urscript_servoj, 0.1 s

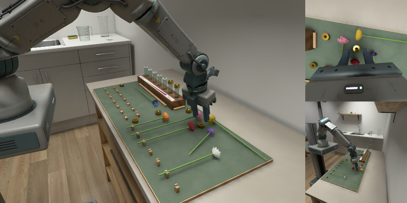R joints 33 58 32 86 -33 32 -12, 689 -107 884, 26 10 -96, 36 -93 0, 41. Torso joints 588. Base. Camera 311 -679 1273, 28 85 -44, 95 -33 -2
servoj([0.5806, 1.0106, 0.5620, 1.4952, -0.5782, 0.5547, -0.2082])
rq_move(160)
set_torso([0.588])
set_base([0.000, 0.000, 0.0000])

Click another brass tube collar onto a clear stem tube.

servoj([0.5710, 1.0369, 0.5524, 1.4789, -0.5844, 0.5440, -0.2117])
set_base([0.000, 0.000, -0.0005])
